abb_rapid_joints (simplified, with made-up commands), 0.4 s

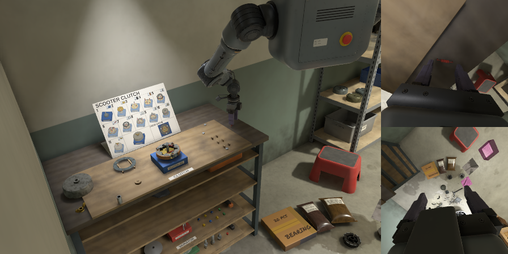R joints -46 124 18 98 -55 18 123, 453 -486 361, 0 0 -100, 0 -100 0, 94. L joints 38 20 -62 60 -64 -42 -22, 462 151 42, 0 0 -100, 77 -64 0, 54. Torso joints 650. Base. Camera -985 657 899, 85 -15 -50, -21 -98 -7
T_ROB_R: MoveAbsJ [-45.8,123.8,18.5,98.0,-54.9,18.3,122.8], v10, fine, tool0;
T_ROB_R: g_MoveTo 94.0;
T_ROB_L: MoveAbsJ [38.2,19.5,-62.4,59.5,-64.0,-41.9,-22.0], v10, fine, tool0;
T_ROB_L: g_MoveTo 53.5;
Set_torso [650.0];
Set_base [0.0,0.0,0.0];

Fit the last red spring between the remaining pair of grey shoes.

T_ROB_L: MoveAbsJ [38.0,17.8,-64.2,54.4,-59.2,-39.9,-26.5], v60, fine, tool0;
